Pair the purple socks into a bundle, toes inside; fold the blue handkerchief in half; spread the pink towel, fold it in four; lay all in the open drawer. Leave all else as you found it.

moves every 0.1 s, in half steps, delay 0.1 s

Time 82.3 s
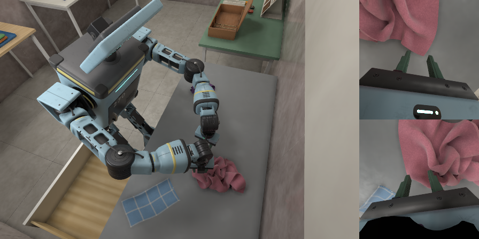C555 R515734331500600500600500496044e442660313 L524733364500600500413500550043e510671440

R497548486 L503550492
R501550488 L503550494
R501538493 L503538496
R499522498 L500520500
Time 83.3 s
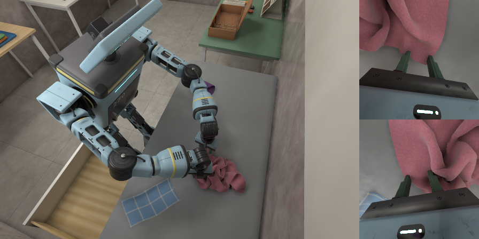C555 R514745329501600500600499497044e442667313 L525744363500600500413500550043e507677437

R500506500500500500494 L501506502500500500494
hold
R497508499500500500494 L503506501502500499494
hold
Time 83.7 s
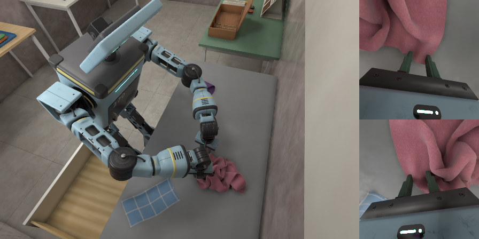C555 R514745329501600500600499497034e442667313 L525743363500600499413500550033e507677437

R499506498501500502494 L501506502500500500494
hold
R500508500501500502494 L501506502501498502494
hold
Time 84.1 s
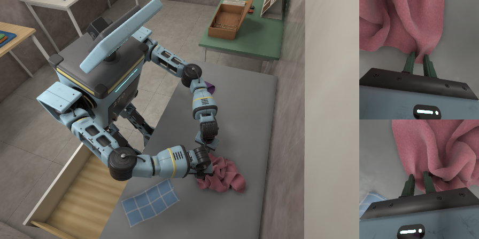C555 R514745329501600500600499497023e442667313 L525743363500600499413501550022e507677437

R497506499500500500494 L502506499502500499494
hold
R497508499501500502494 L500506500500500500496
hold
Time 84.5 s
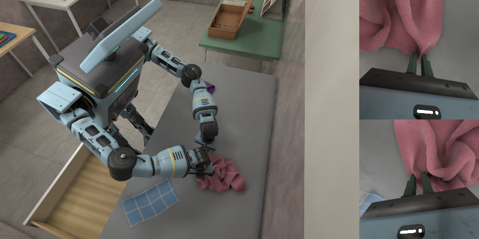C555 R514745329501600500600499497016e442667313 L525743363500600500413500550012e507676437

L501506502500500500497
hold
R497508499498500501495
hold
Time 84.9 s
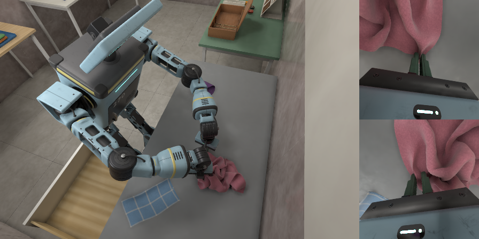C555 R514745329501600500600499497014e442667313 L525743363500600500413500550005e507677437

R497508499501500502500
hold
hold
R497480499 L501480502
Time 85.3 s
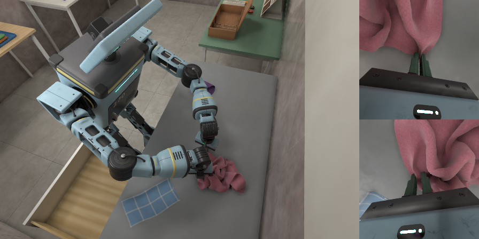C555 R514745329501600500600499498013e442666313 L525743363500600500413500550005e507677437

R498452501 L503450501
R503428501500500500504 L503428501
R503422505499500498500 L502422504500500500500
R506414511496500493500e493448490 L512416510496500493500
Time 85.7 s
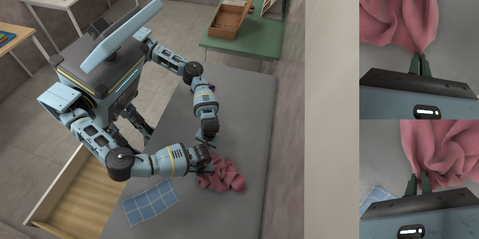C555 R514736329500600500600500498012e441662312 L525734363501600500413501550005e509672438

R509410518491500487500e491442491 L522410516493500486500e527448538
R513406525488500481500e490442494 L528406524489500483500e529444550
R515404528489500479500e489444497 L530404527487500480500
R517406527487498480500e493444504 L533406528488500477500
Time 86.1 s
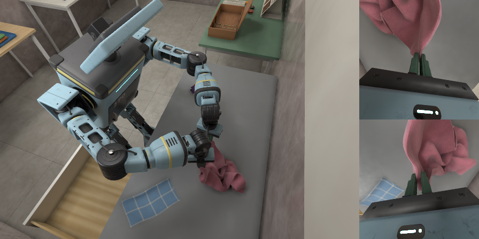C555 R516719332508600495600492498012e439650310 L528718365508600496414509549005e514662446

R518404529487498480500e495448507 L535404527488502477500
R519402531486498478500e498446513 L536402529487502480500
R518404529486500478500e497444515 L536406529487500480500
R519402531488500477500 L536402529488500477500
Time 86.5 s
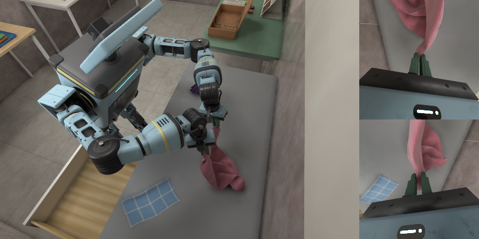C555 R520696338526595485597474501012e438639311 L536694373526596485417530548005e518651458

R519404531486498478500 L533404528487500475500
R520402530477494478500 L533400528483502473500
R521400532469488480500 L533400528481504469500
R522398534462486479500e504440546 L534400530479504468500
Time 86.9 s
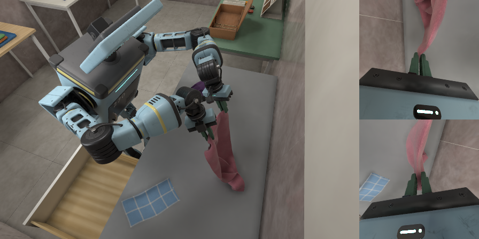C555 R524674345542587474591459507012e437627316 L544673379543587475425549544004e519642468

R524398533459484479500e501438549 L531400529479504468500
R524398533459484479500e499444550 L531400529478504466500
R524398533460484480500e499450550 L531398529479504464500e493476556
R524398533460484480500e498456548 L531398529480504466500e492480554
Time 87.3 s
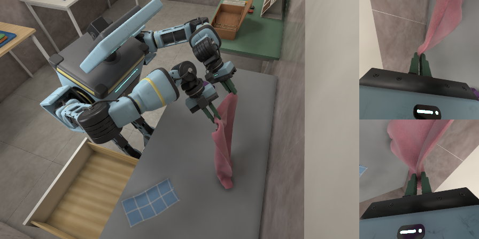C555 R530652352558569457581451531012e438615326 L551650385561569461441572536004e519637480

R524398533459484479504e495458546 L530398527478504466500e492486549
R522408529462484479500e494466540 L529410525480504470500e493494542
R519420524468486483504 L526422523483504473500
R512454514482492491500 L514454513489502483500
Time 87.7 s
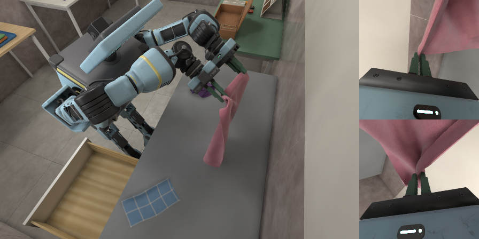C555 R534633358571548448571452552009e437606336 L556632391573548451460588527004e517633491

R505484504494498497500 L505484504
hold
hold
hold
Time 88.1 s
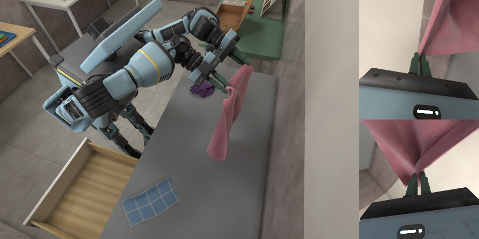C555 R536625361576538447565454560009e437604339 L558623393576537447469593521004e517633493

hold
hold
hold
R499502498
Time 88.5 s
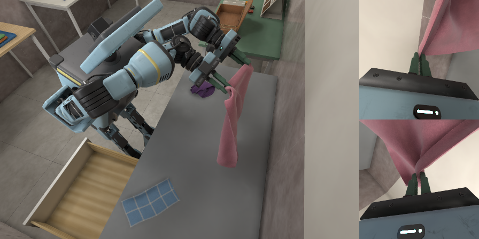C555 R536625361576538447565454560009e437604339 L559623393576538447469593521004e517633493

hold
R499500498
hold
hold
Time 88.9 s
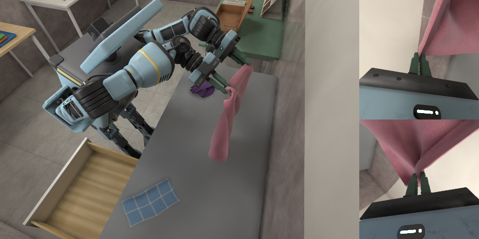C555 R536625361576538447565453560009e437604338 L559623393576538447469593521004e517633493

hold
hold
hold
hold
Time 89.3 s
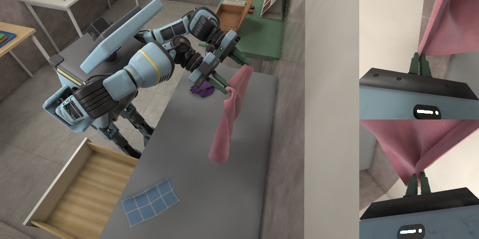C555 R536625360576538447565453560009e437604338 L559623393576538447469593521004e517633493

hold
hold
hold
hold
